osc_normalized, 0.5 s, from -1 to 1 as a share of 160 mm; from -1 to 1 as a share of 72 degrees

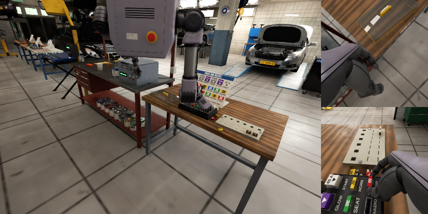R 335 -425 77, 50 -28 -82, -70 -69 -20, 12, tips 14 29 124, 22 67 126, 5 45 62, -12 43 56, -28 41 51. L 598 259 217, -46 34 -82, -51 65 56, 24, tips 15 -20 124, 23 -73 125, 5 -44 74, -11 -40 66, -27 -38 59. Base. Camera -784 -200 631, 88 12 -46, 16 -99 4

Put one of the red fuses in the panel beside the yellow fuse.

[-0.005, -0.017, -0.010, -0.020, 0.014, 0.000, 1.00, 0.000, 0.000, 0.000, 0.000, 0.000, 0.000, 0.000, 0.000, 0.000, 0.000, 0.000, 0.000, 0.000, 0.000, 0.000, 0.000, 0.000, 0.000, 0.000, 0.000, 0.000, 0.51, 0.000, 0.000, 0.000, 0.000, 0.000, 0.000, 0.000, 0.000, 0.000, 0.000, 0.000, 0.000, 0.000, 0.000, 0.000, 0.000, 0.000, 0.000]
